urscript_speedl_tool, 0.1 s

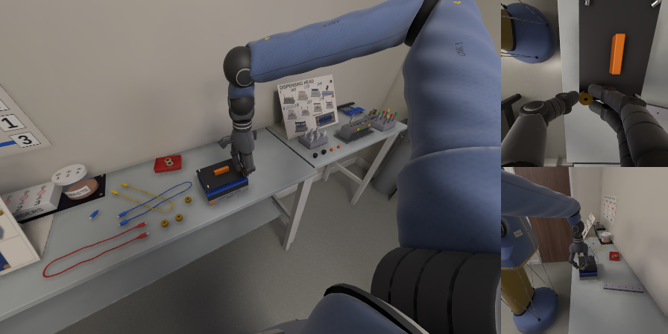R -26 469 519, 0 100 1, -45 -1 89, 14, tips 0 -20 177, 15 15 178, -15 19 177. Base. Camera 590, 0 66 75, 100 0 0

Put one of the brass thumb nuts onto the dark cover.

speedl(in_tool([0.001, 0.005, -0.017, -0.01, 0.01, -0.37]), a=5)
rq_move(222)
set_thumb([0.000, -0.018, 0.002])
set_index([0.000, 0.015, 0.001])
set_middle([0.000, 0.015, 0.001])
set_base([0.000, 0.000, 0.00])
